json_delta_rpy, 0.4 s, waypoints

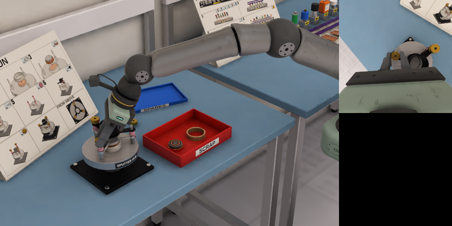R 748 -365 999, 41 -29 -86, -59 -81 0, 25. Base. Camera 1445 669 1810, -58 -63 -51, -73 68 -2

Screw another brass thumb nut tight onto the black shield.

{"arm": {"position": {"x": 0.3, "y": 0.0, "z": 0.0}, "rotation": {"roll": 0.0, "pitch": 0.0, "yaw": -17.8}, "grip": 0.13}, "base": {"forward": -0.2, "left": 0.0, "turn_left": 0.0}}
